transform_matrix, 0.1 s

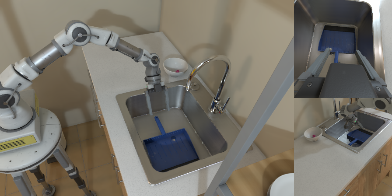R 633 -104 964, 0 -57 -82, -100 0 -1, 80. Camera 295 -740 1768, 27 65 -71, 93 -35 4
matrix: -0.007 -1.000 0.004 0.633 -0.821 0.004 -0.572 -0.104 0.572 -0.007 -0.821 0.964; gripper: 0.080

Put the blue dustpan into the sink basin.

matrix: -0.007 -1.000 0.000 0.632 -0.820 0.006 -0.573 -0.104 0.573 -0.004 -0.820 0.972
